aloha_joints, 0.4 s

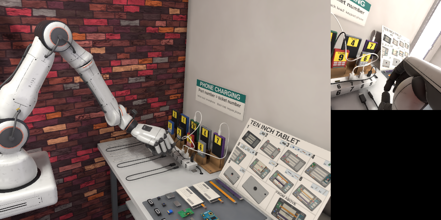R joints -14 26 125 89 -52 -5, 661 -7 80, 38 -11 -92, 58 -75 33, 0, tips 25 55 152, 27 78 154, 9 61 103, -14 57 92, -30 56 83. Torso joints 568. Base. Camera 134 -944 662, 46 83 -32, 88 -48 3
[-0.253, 0.449, 2.184, 1.559, -0.912, -0.080, 0.00, 0.025, 0.055, 0.152, 0.027, 0.078, 0.154, 0.009, 0.061, 0.103, -0.014, 0.057, 0.092, -0.030, 0.056, 0.083, 0.568, 0.000, 0.000, 0.000]

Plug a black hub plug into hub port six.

[-0.278, 0.552, 1.996, 2.016, -0.907, -0.053, 0.02, 0.024, 0.049, 0.155, 0.025, 0.083, 0.157, 0.009, 0.062, 0.105, -0.014, 0.057, 0.094, -0.029, 0.056, 0.085, 0.568, 0.000, 0.000, 0.000]
